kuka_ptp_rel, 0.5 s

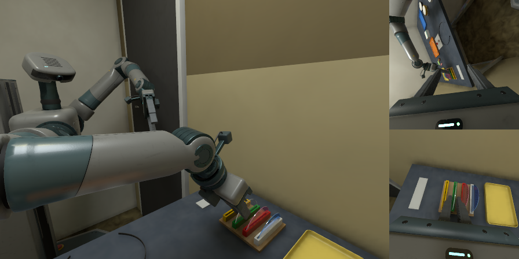R joints 41 107 -43 109 -77 47 -4, 516 -624 47, 60 10 -79, 18 -98 1, 15. L joints 135 8 -111 112 -20 16 -129, 403 -250 203, -9 -79 -61, 13 60 -79, 85. Torso joints 469. Camera 225 -921 359, 46 86 -23, 88 -47 -1

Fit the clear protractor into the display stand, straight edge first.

R: PTP_REL {A1 3.91, A2 5.55, A3 4.33, A4 -0.51, A5 7.98, A6 7.82, A7 -3.64}
L: PTP_REL {A1 0.00, A2 0.00, A3 0.02, A4 -0.06, A5 0.01, A6 0.07, A7 0.01}
